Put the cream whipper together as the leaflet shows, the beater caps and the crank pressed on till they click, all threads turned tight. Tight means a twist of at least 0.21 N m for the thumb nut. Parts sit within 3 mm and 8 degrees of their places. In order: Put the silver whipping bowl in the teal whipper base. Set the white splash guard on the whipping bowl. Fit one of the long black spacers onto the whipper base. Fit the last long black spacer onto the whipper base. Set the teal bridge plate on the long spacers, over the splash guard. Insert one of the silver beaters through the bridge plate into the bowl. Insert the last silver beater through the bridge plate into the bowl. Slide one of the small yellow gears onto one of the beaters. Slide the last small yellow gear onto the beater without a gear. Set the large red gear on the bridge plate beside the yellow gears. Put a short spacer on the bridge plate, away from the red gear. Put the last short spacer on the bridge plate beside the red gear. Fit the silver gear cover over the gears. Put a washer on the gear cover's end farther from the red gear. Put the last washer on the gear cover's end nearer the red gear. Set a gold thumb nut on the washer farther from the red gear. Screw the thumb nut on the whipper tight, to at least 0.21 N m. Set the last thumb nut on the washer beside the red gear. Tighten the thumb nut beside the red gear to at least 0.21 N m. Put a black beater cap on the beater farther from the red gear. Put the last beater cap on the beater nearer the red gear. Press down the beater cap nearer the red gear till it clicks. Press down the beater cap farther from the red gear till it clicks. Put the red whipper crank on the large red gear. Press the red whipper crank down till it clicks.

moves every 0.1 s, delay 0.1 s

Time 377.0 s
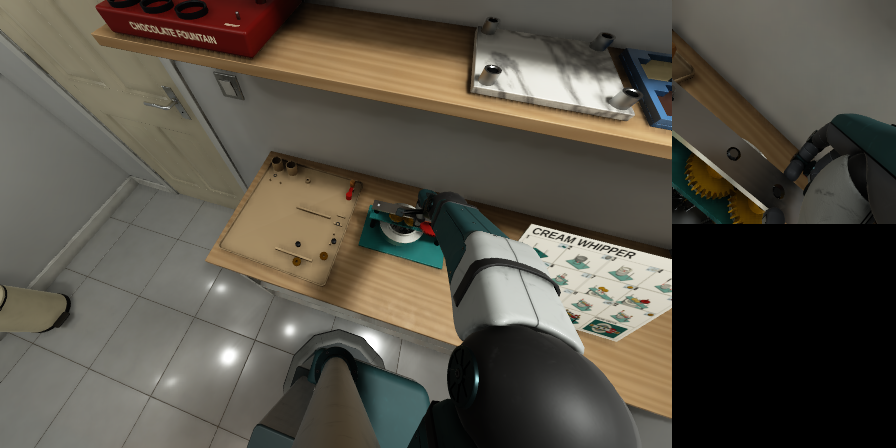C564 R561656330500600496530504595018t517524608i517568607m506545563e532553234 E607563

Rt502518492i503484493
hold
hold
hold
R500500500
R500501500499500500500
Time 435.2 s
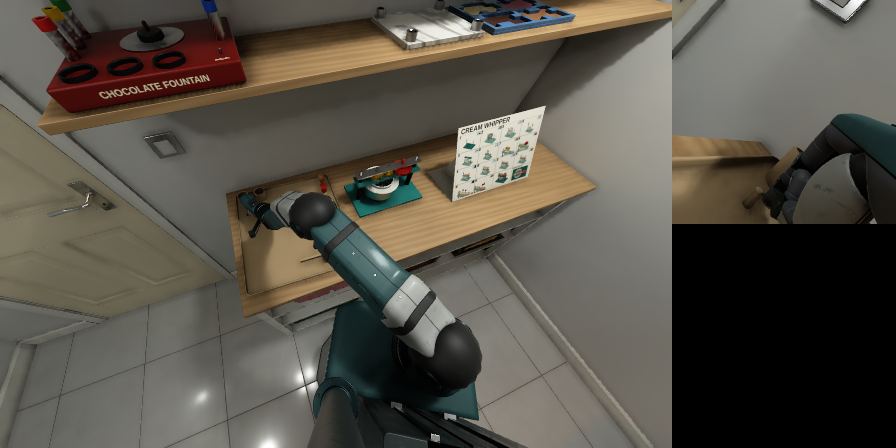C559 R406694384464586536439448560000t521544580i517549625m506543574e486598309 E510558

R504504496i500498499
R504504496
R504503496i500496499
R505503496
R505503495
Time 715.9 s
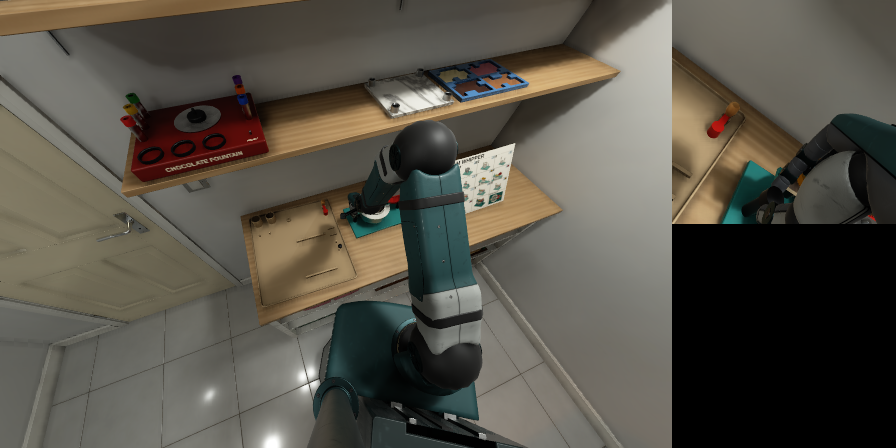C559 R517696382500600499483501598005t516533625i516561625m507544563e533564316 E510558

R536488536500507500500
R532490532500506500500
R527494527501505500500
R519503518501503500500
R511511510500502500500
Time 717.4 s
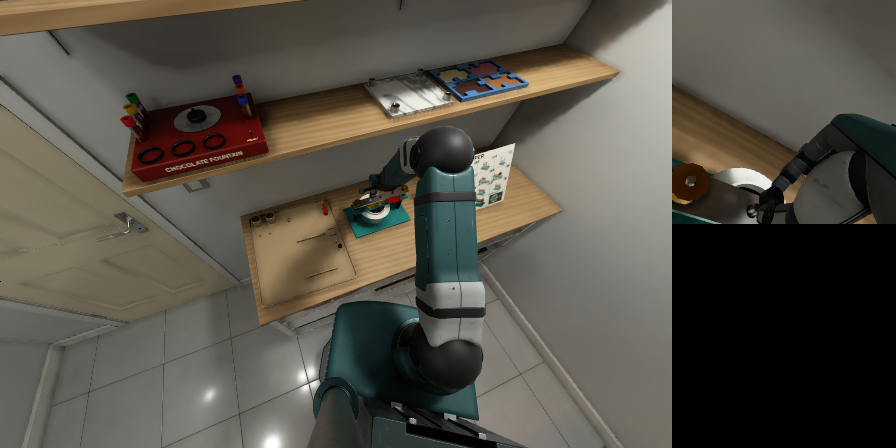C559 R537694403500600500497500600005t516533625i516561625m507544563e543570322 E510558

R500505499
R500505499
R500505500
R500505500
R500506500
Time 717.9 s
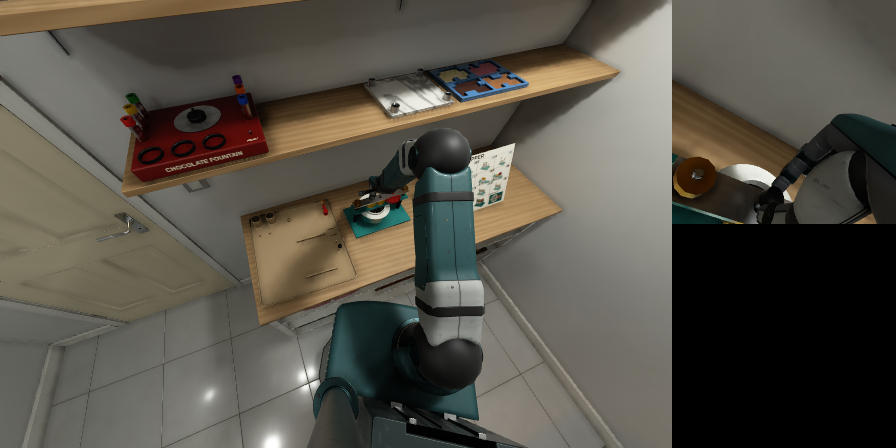C559 R537697402500600500497500600005t516533625i516561625m507544563e543572323 E510558

R500506500
R501505500
R501505500
R501505500
R500502500
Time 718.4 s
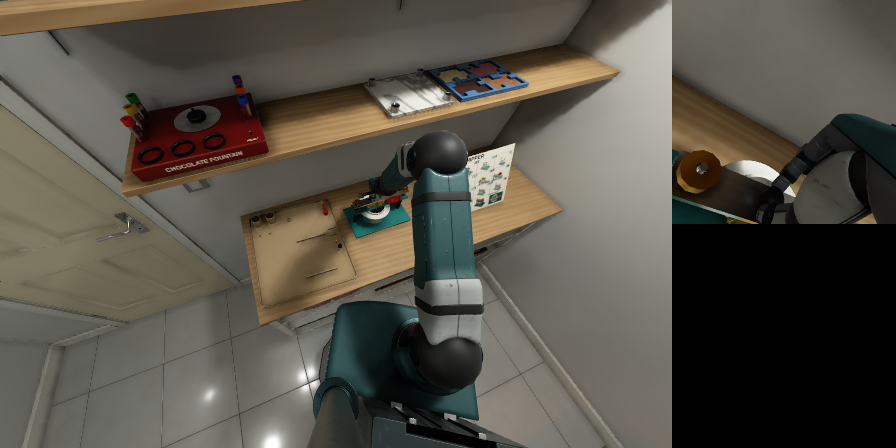C559 R537700402500600500497500600005t516533625i516561625m507544563e543574324 E510558

hold
hold
hold
Rt501505499i500495499m500501500
Rt500499500i500499500m500500499
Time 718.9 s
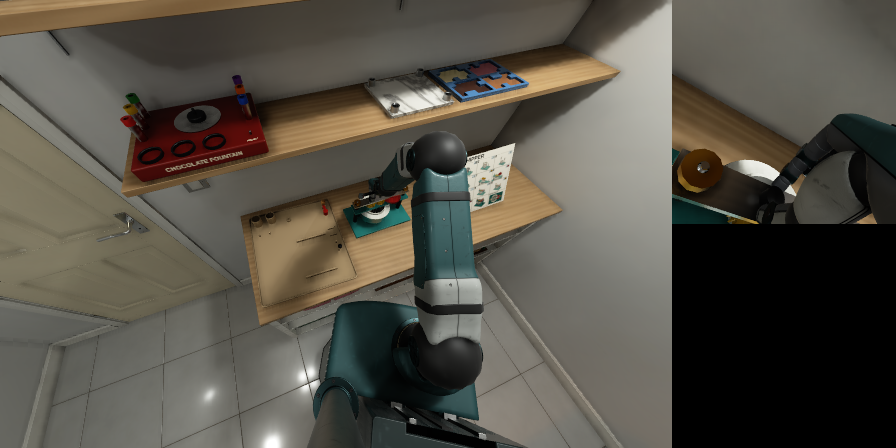C559 R537700402500600500497500600005t516533625i516561625m507544563e543574324 E510558

Rt500498500i500502500m500499500
Rt500496500i501504500m500499500
Rt500493500i500507500m500500502
Rt500494500m500499506
Rt499497500i499502500m500498507
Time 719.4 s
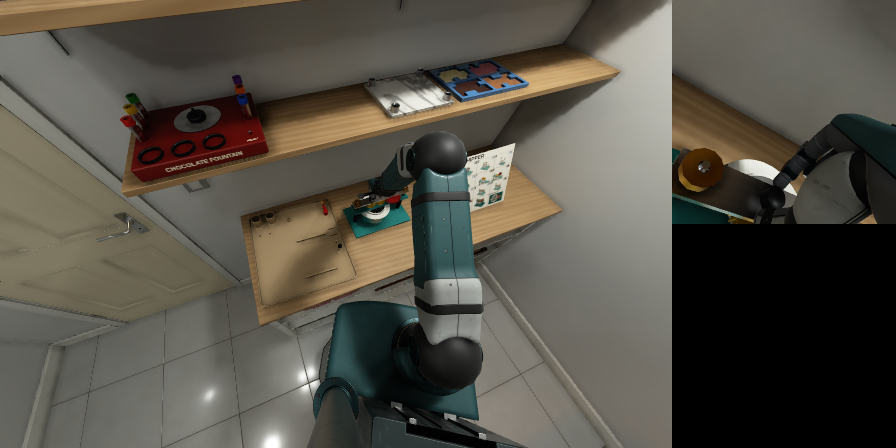C559 R537700402500600500497500600013t516527625i516567626m507544564e543574324 E510558

Rm500499507
Rm500501506
hold
hold
R500483499t500501500i500499500
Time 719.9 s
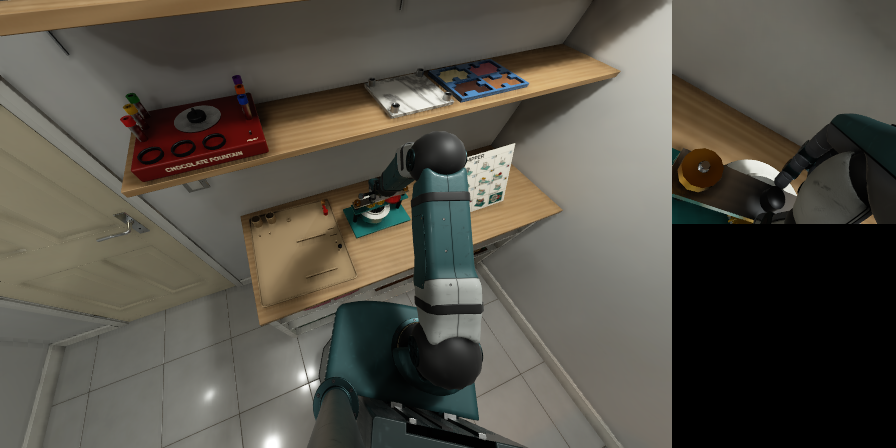C559 R537700402500600500497500600015t515525625i515568626m507543573e543574324 E510558

R497469496500499500500
R487471484501497500500
R475485471500495500500
R468502465500493500500
R466515464499493500500
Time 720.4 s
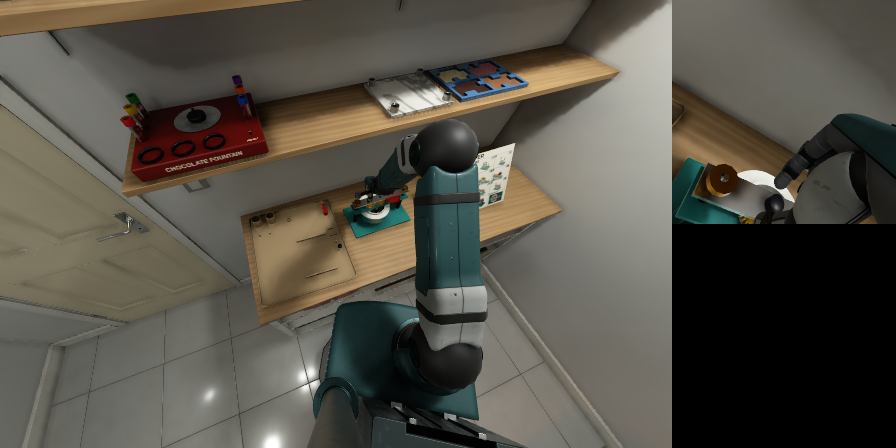C559 R530690394500600501492499600014t515526625i515567626m507543574e541564318 E510558

R466522462499492500500
R466523461500492500500
R466524462500492500500
R467527464500492500500
R470533468499492500500
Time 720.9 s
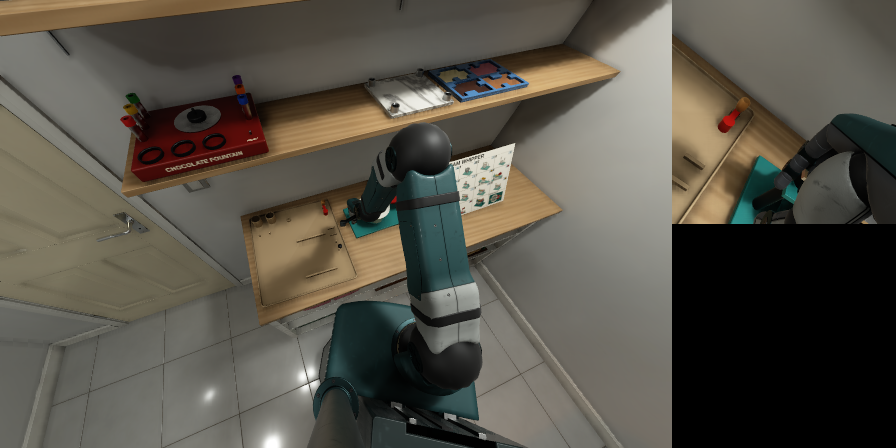C559 R513702374500600501477500597014t515526625i515567626m507543574e531566317 E510558

R474539473499493500500
R482540481500495500500
R488538488500497501500
R493533493
R496527496500499500500
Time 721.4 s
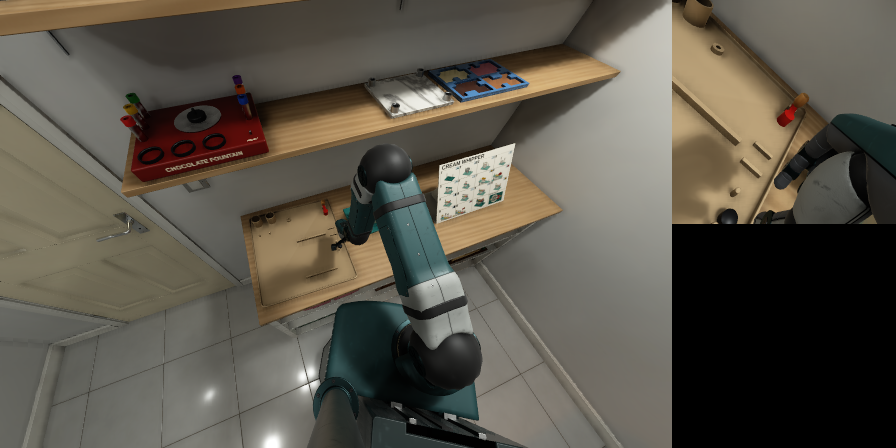C559 R503722363500600500468500595014t515526625i515567626m507543574e521580323 E510558

R498516498
hold
hold
hold
hold
hold
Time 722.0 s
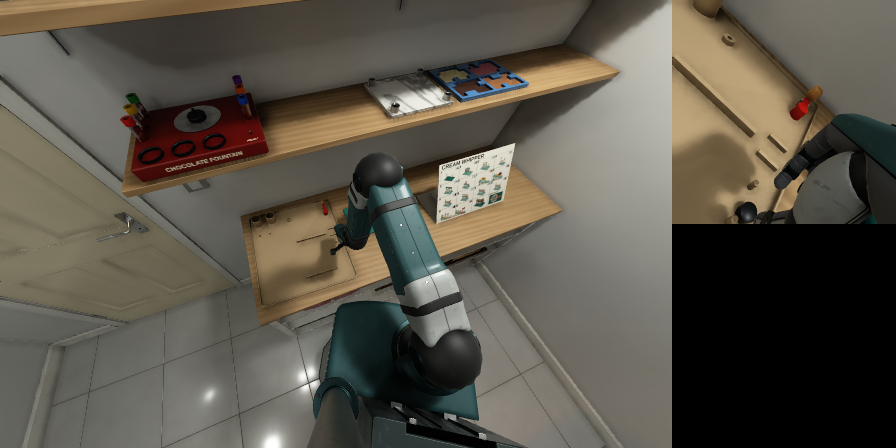C559 R503727362500600500467500594014t515526625i515567626m507543574e519587326 E510558

R501500501
hold
hold
hold
R500508498
R500515497
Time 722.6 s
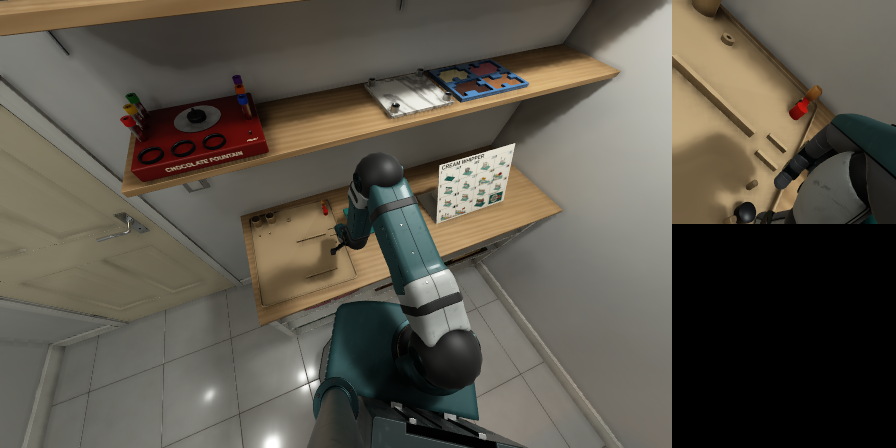C559 R503728363500600500467500595014t515526625i515567626m507543574e520587326 E510558

R500516498
R500514498
R500508499
hold
hold
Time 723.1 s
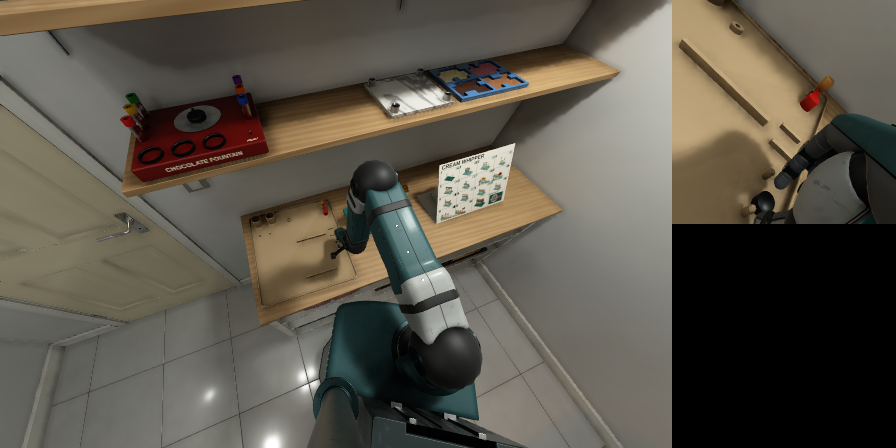C559 R503734362500600500467500594014t515526625i515567626m507543574e519594328 E510558

hold
R500502500
R500504500
R500505500
R500505500
R500504500
R500504500
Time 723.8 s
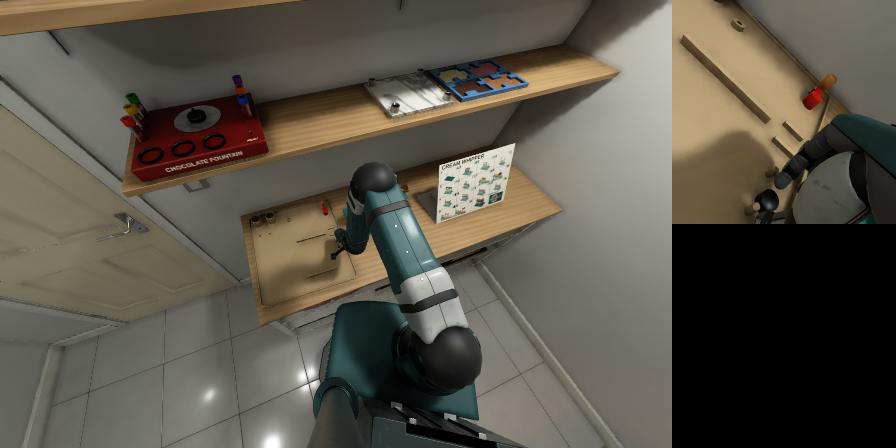C559 R503736362500600500467500594014t515526625i515567626m507543574e518596328 E510558

R500505500
R500505500
hold
hold
hold
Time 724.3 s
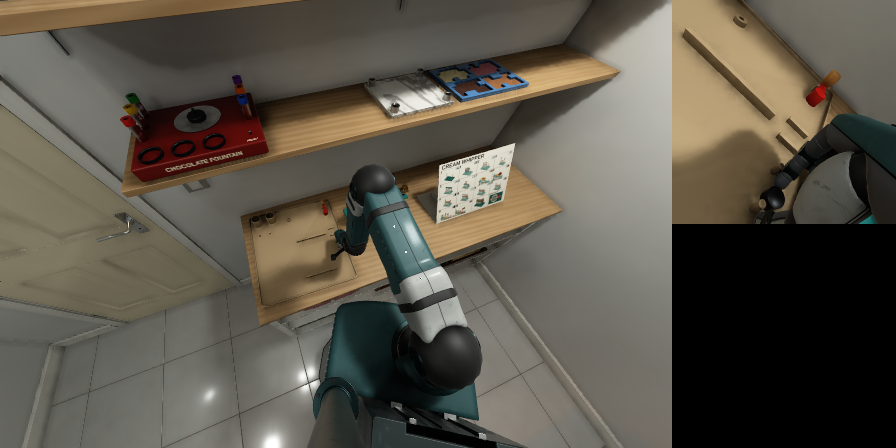C559 R503738362500600500467500594014t515526625i515567625m507543574e518598329 E510558

Rt500506500i500495500
hold
Rt500506500i500494500
Rt500507500i500494500
Rt500507499i500494500
Rt501506498i501496499
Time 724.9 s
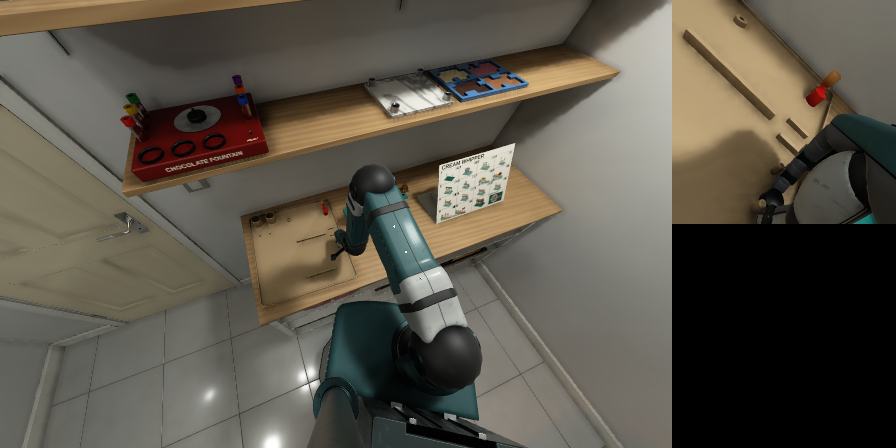C559 R503738362500600500467500594007t515531626i515562626m507543574e518598329 E510558

Rt501509497i501493497m500500498
Rt502511496i502490496m500500497
Rm500500497
Rt501511497i502489497m500500497
Rm500500497
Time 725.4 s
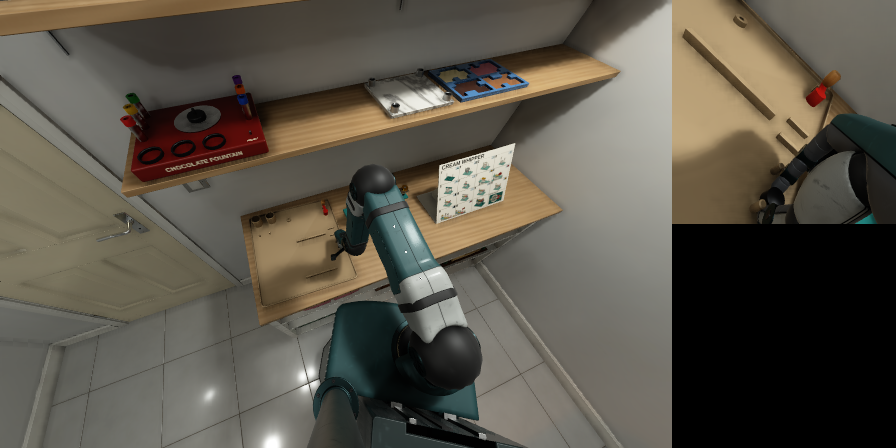C559 R503738362500600500467500594005t515532624i516561625m507543571e518598329 E510558

hold
Rm500500497
hold
Rm500500497
R500494500
R500483499m500500497
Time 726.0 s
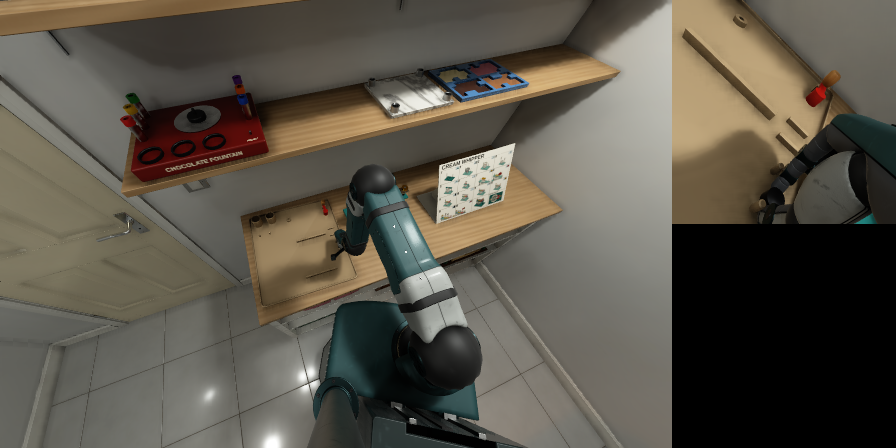C559 R503738362500600500467500594005t515532625i516561626m507544566e518598329 E510558

R502471500
R506461501500502500500
R512455503500503500500t502511497m500501499
R518453504500504500500
R524454505500506500500
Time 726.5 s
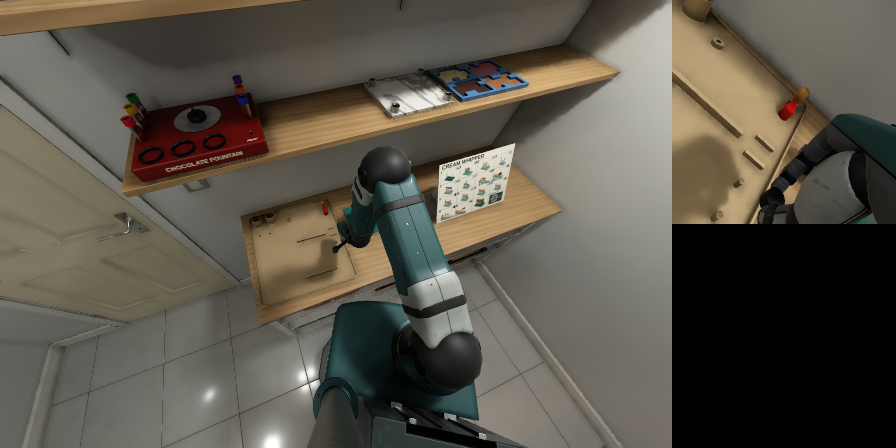C559 R506720362500600500470500595005t515532625i516561626m507544563e522582324 E510558

R530458506500508500500
R535464512500509500500
R538469520500509500500
R538475528499509499500
R536482534499509499500
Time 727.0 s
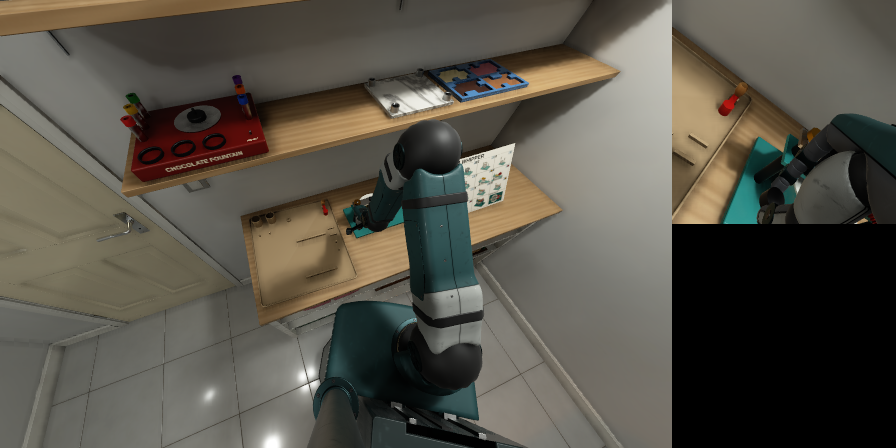C559 R523700369500600501485499599005t515532625i516561626m507545563e534564316 E510558

R534487539500508500500
R533490542500507500500
R531493542500506500500
R528495541501506500500
R524497538501505500500
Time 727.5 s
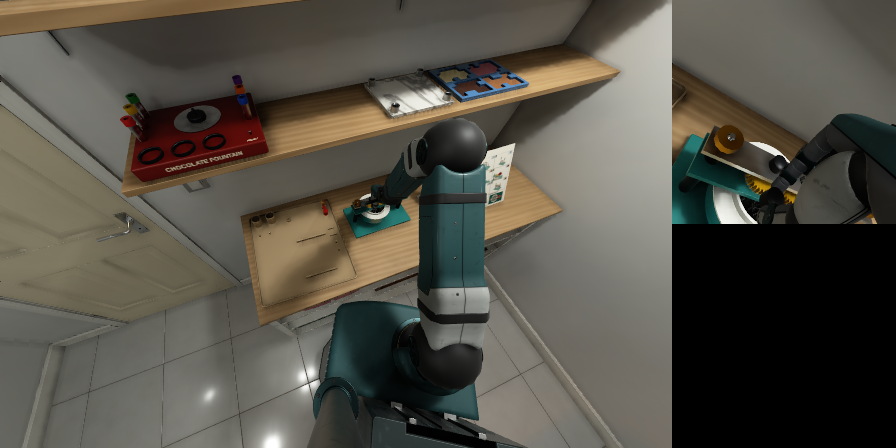C559 R539694390500600500499500600005t515532625i516561626m507545563e544564317 E510558

R520498533501503500500
R516499527500502500500
R513499521500502500500
R509499515
hold
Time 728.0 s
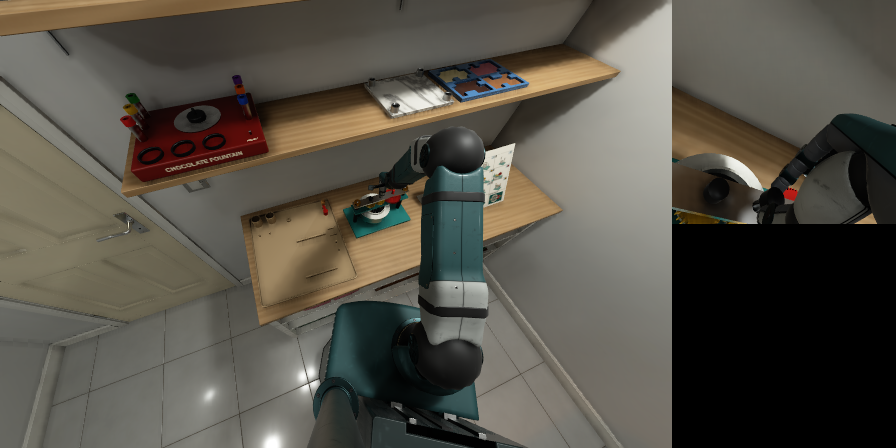C559 R548693405500600499504501600005t515532625i516561626m507545563e548571322 E510558

R501500501501500500500
hold
hold
R500501500
R500503501
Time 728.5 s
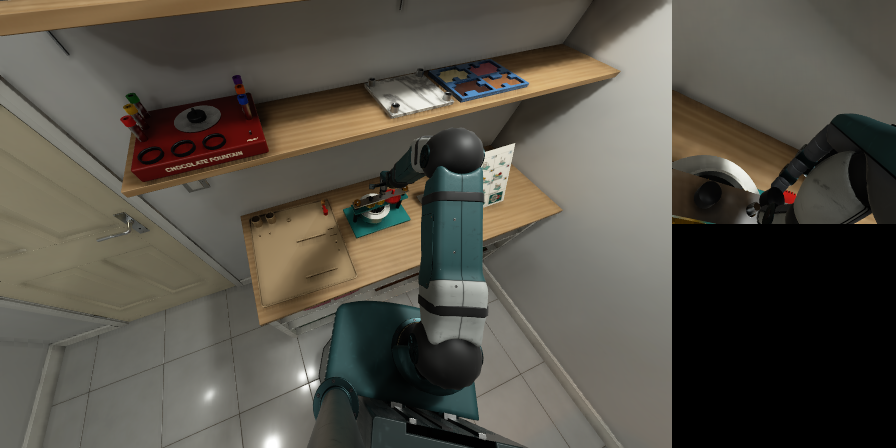C559 R549693406500600500505500600005t515532625i516561626m507545563e549571323 E510558

R500504501
R500504500
R500505500
R500506500
R500506500
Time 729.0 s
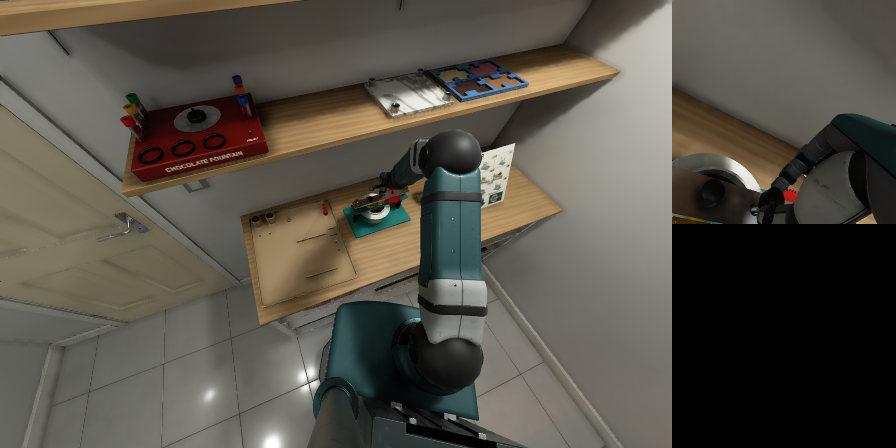C559 R549695407500600500505500600005t515532625i516561626m507545563e549573324 E510558

R500505500
R500505500
R500505500
R501506500
R501506500
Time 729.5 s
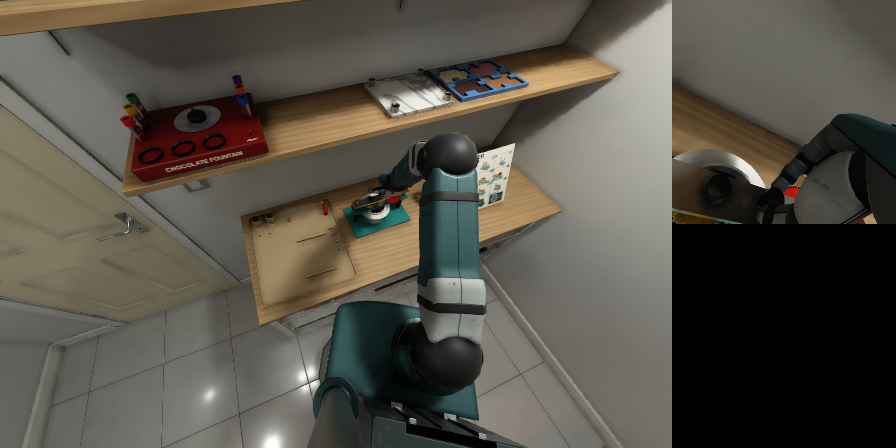C559 R548698407500600500505500600005t515532625i516561626m507545563e549575325 E510558

R500504500
hold
hold
hold
Rt501505499i500495499
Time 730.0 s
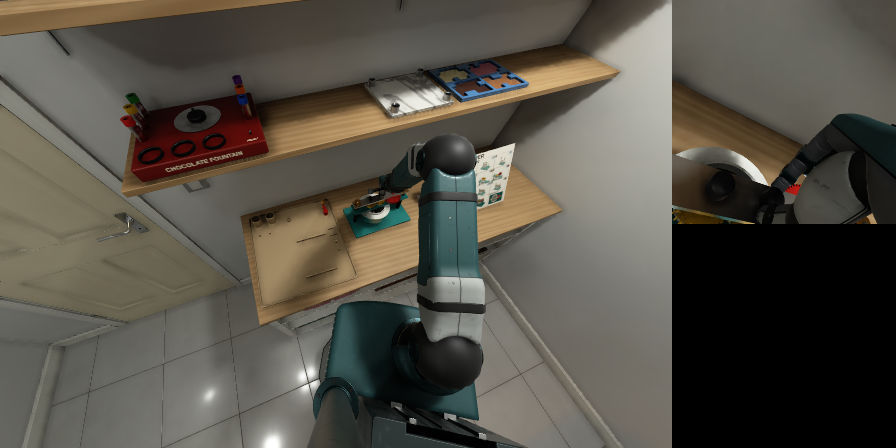C559 R549700407500600500505500600005t515532625i516561626m507545563e549576325 E510558

Rt500501500i500499500
Rt500498500i500502500
Rt500496500i500504500
Rt500493499i500507499m500500502
Rm500497504
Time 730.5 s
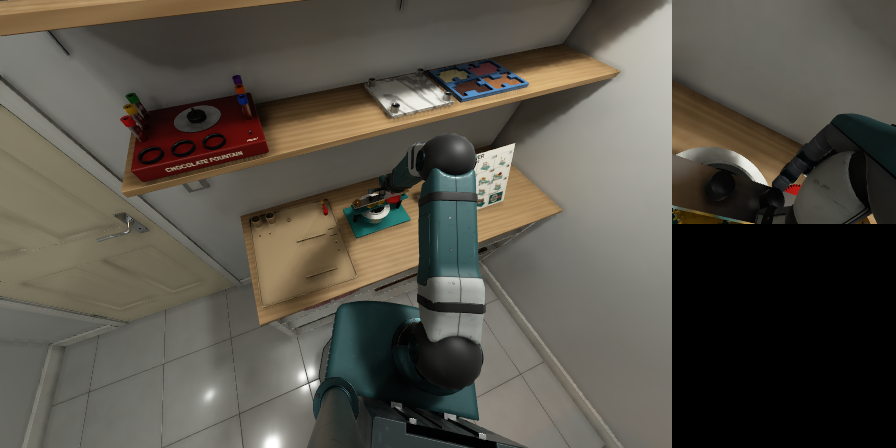C559 R549700407500600500505500600010t515529625i516564626m507545563e549576325 E510558

Rt500497500i499503500m500498507
Rm499499507
R500496500t500501500m499501506
R500488500
R500481500
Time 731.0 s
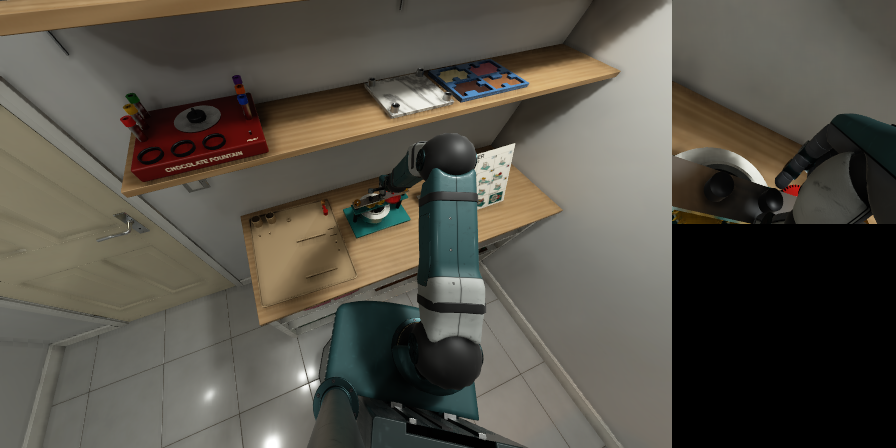C559 R549699407500600500505500600015t515525624i515569626m506543572e549576325 E510558

R500478499m500501502
R500482500
R500491500
hold
hold
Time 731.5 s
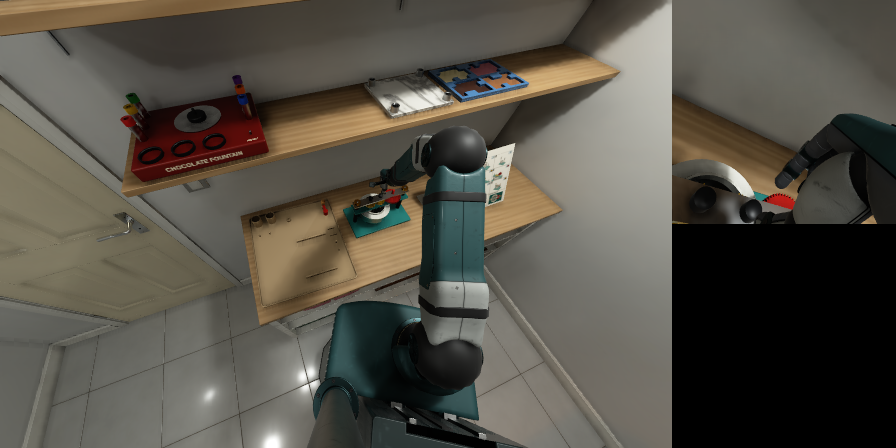C559 R548691407500600500505500600015t515526624i515569626m506544574e549570322 E510558

R501500500
Rt515505500i500511500m500499504
Rt539523493i501532498m499509530
Rt550543478i503558484m497551551
Rt536557462i509560474m497596532
Rt503559455i508537479m499595500
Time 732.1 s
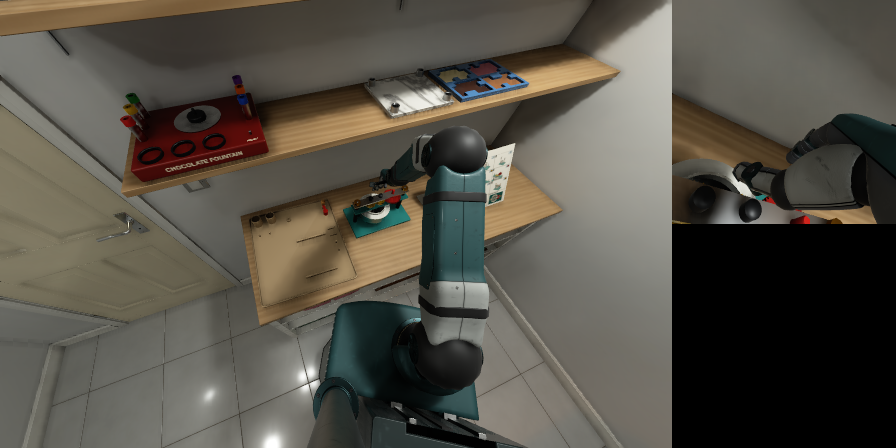C559 R549691407500600500505500600022t562554613i517613619m504569620e549570322 E510558

Rt490539469i509520483
Rt490518485i504505495m501520486
Rt496503498i499491508m501501499
Rt497487509i491460526m500463517
Rt489472513i490429527m500414506
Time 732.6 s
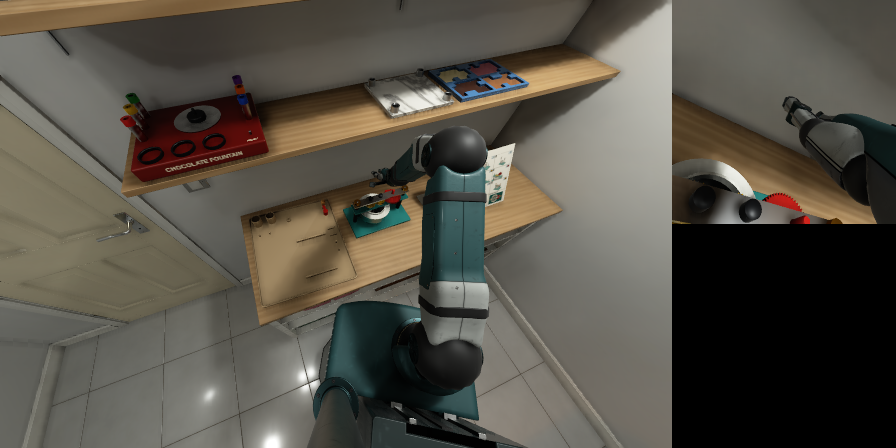C559 R549691407500600500505500600024t559601576i524635606m504646609e549570322 E510558

Rt478459509i495421513m502406470
Rt470456497i499448502m503437453
Rt476468495i501476497m502478464
Rt487483496
Rt494495498i500498500m500499494
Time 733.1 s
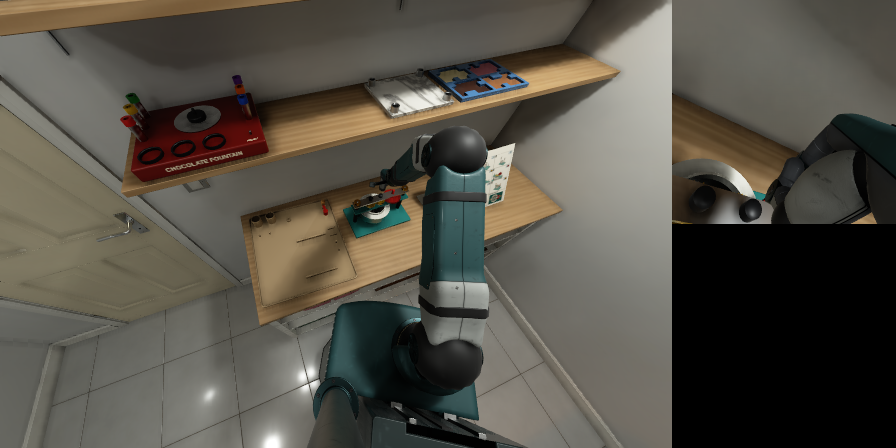C559 R549691407500600500505500600000t526549584i516554626m506544579e549570322 E510558

R500501500t498498498i500498500m500500496
R502506499i500497499
R505510499500501500500t498498499i501497499
R504508500t498498499i500497499
hold
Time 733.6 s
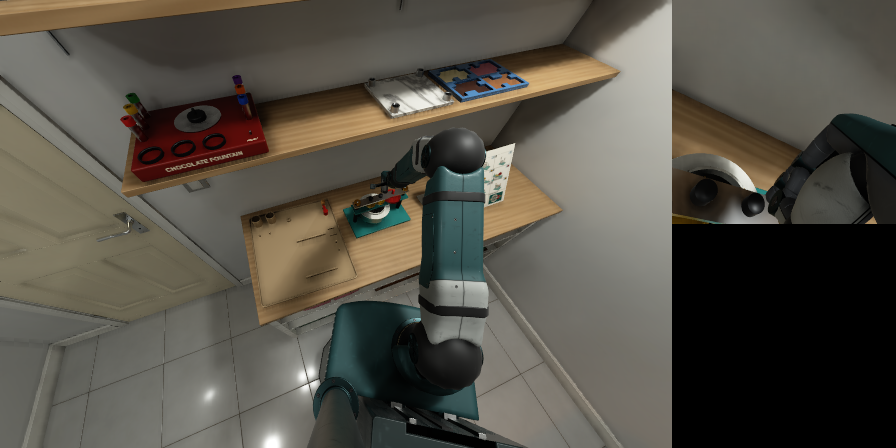C559 R550694406500600500505500600000t522545581i517550625m506544575e549571322 E510558

hold
hold
R500501499
R500503499
R500505500
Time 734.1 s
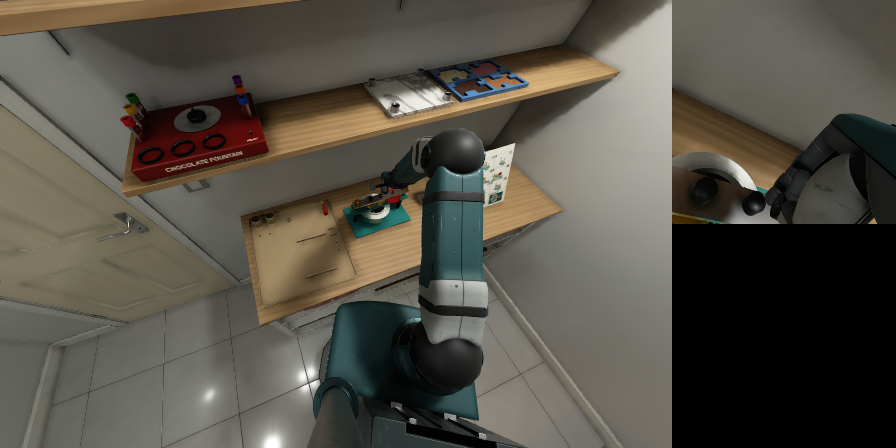C559 R550694406500600500505500600000t521544581i517548624m506544575e549572323 E510558

R500505500
R500505500
R500505500
R500505500
R500505500
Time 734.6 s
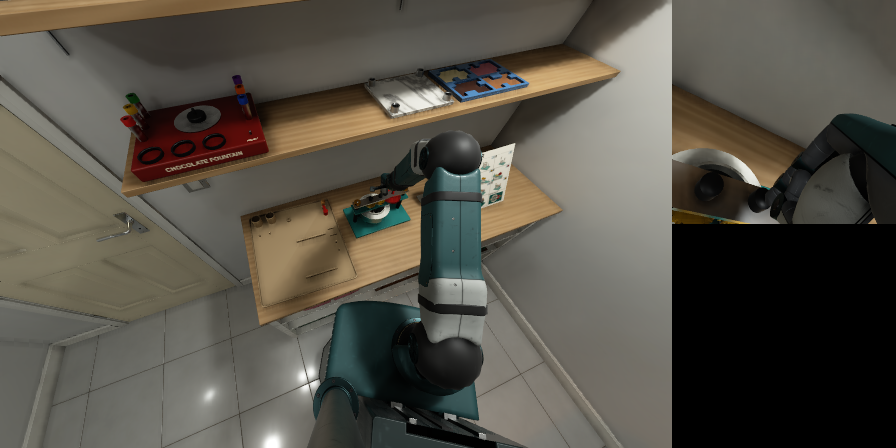C559 R550697406500600500505500600000t521544581i517547624m506544575e549574324 E510558

R500507499
R500509499
R499512499
R499513498i500502501
R499515497
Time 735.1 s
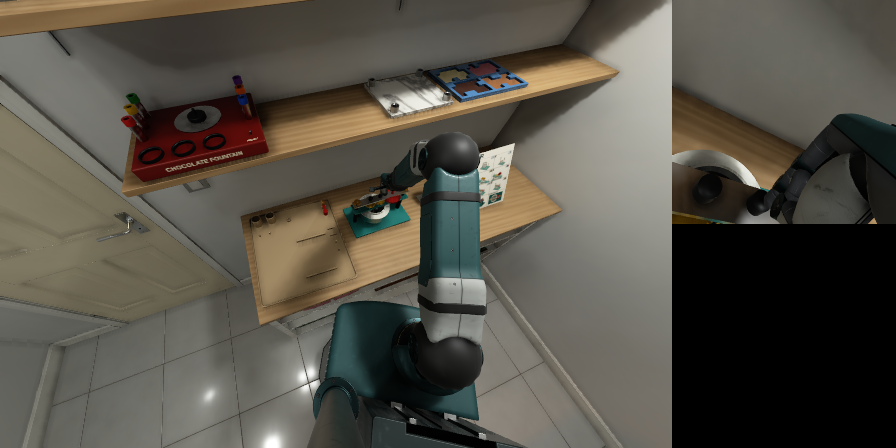C559 R550697408500600502506498600000t521544581i518544623m506544575e549575325 E510558

R499517497i499504502
R499519496
R500501502500500500500
Rt500501500i499505502
R500502503i499505502
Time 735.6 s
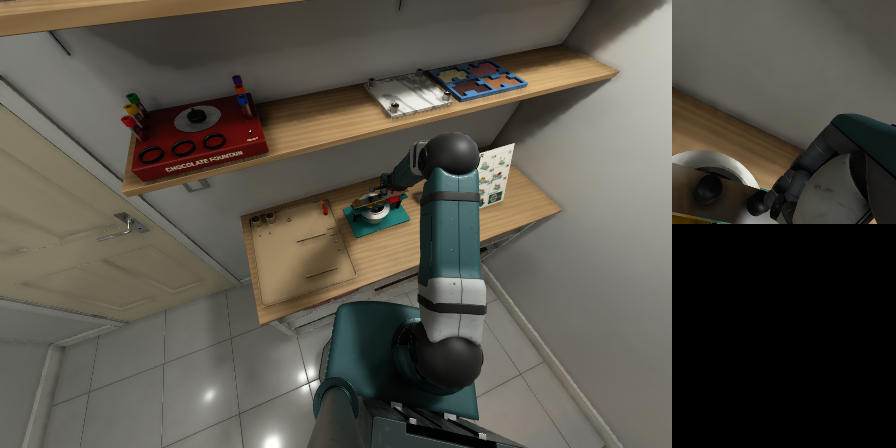C559 R550697408500600502506498600000t521543581i518546624m506544575e549575325 E510558

Ri500503501
hold
hold
R501490500i499502501
R501480499
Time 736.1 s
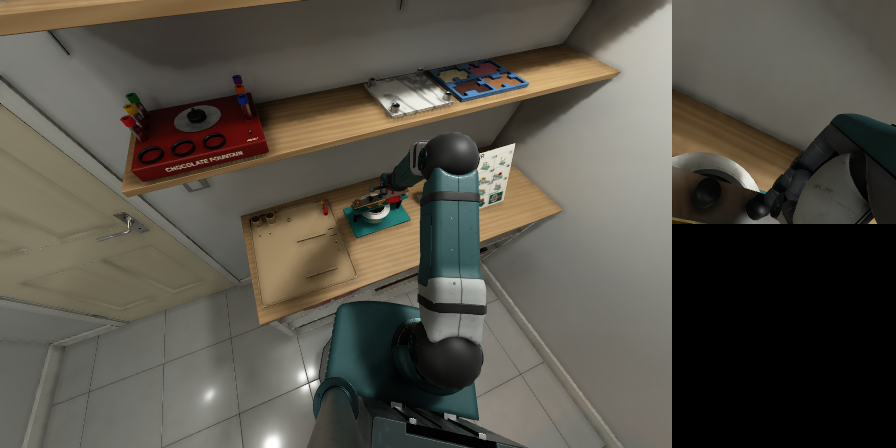C559 R550697408500600502506498600000t521544580i518547624m506544575e549575325 E510558

R500482500i499501500
Ri500499500
hold
hold
hold
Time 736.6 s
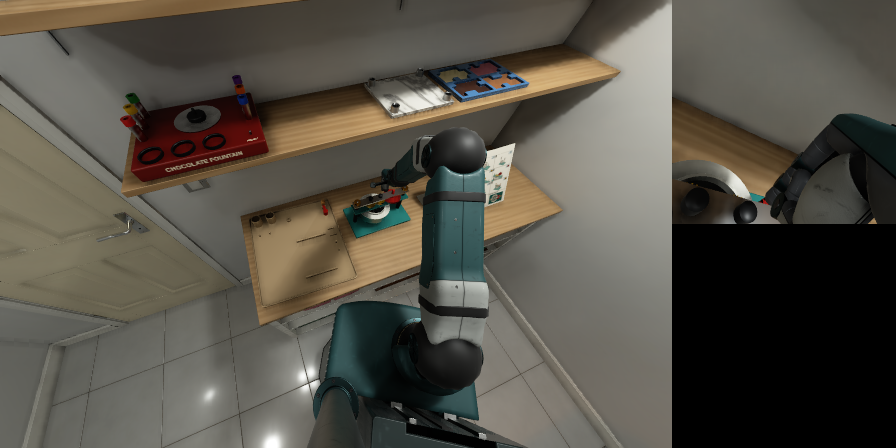C559 R550692408500600502506498600000t521544580i517548625m506544575e549571322 E510558

hold
hold
R500500500
hold
hold
R491502495499498500500
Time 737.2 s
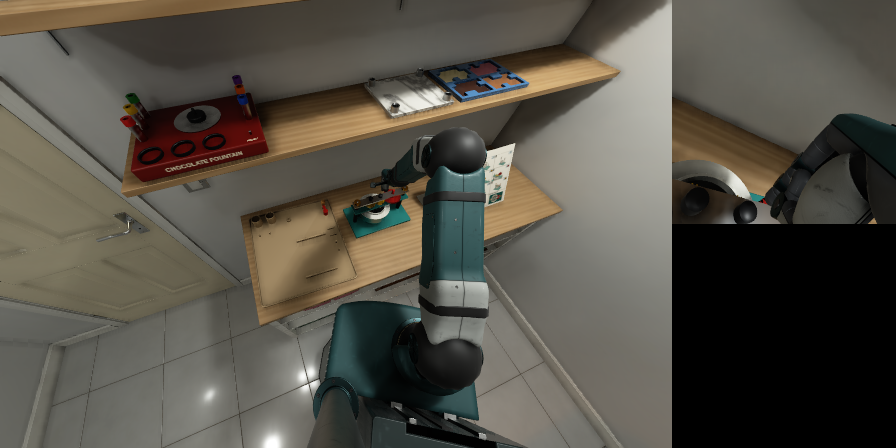C559 R550692408500600502506498600000t521544580i517548625m506544575e549571322 E510558

R483504490499496500500
R480504489499496500500
R481504491499496500500
R484504493499497500500
R488503494499498500500
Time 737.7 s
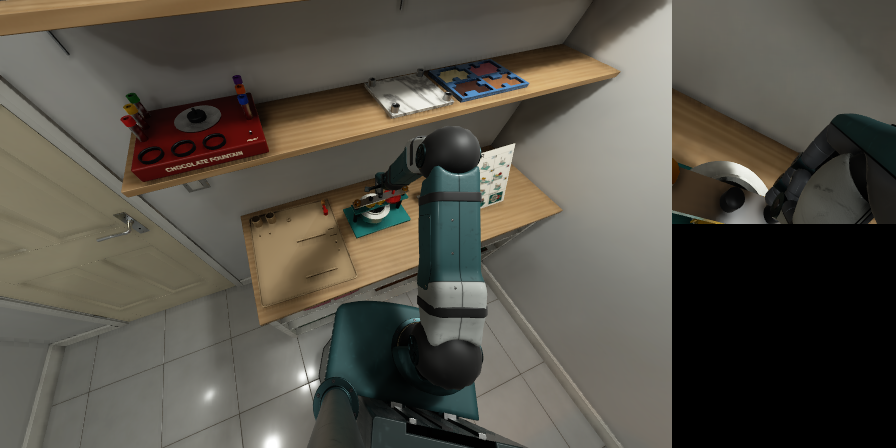C559 R542693404500600501500499600000t521544580i517548625m506544575e546570322 E510558

R492501496
hold
hold
hold
hold
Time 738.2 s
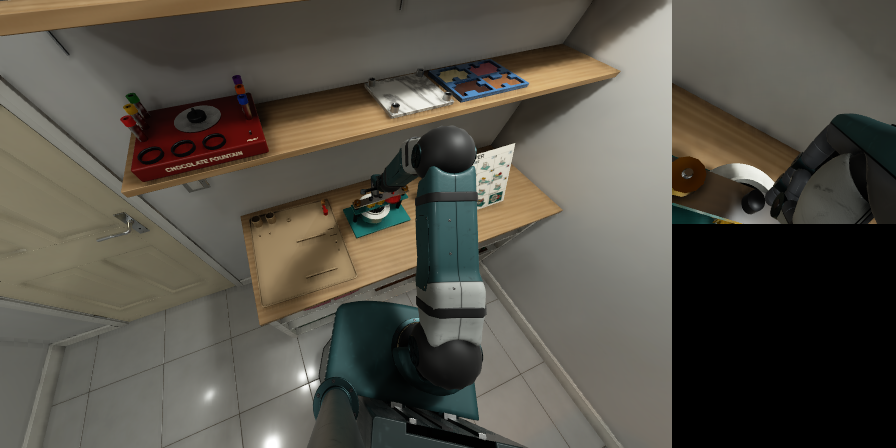C559 R539694402500600500498500600000t521544580i517548625m506544575e544570322 E510558

hold
R500502500
R500504501
R499506501500499500500
R499506500
R500505500500500500500
